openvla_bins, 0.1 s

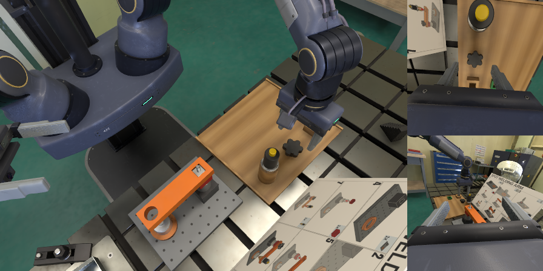R -228 26 410, 99 -14 5, 13 67 -73, 110. L 205 -3 603, 8 53 84, -67 -60 44, 68. Camera 625, -10 -52 -85

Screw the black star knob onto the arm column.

128 128 128 128 128 128 255 128 129 129 128 128 128 156
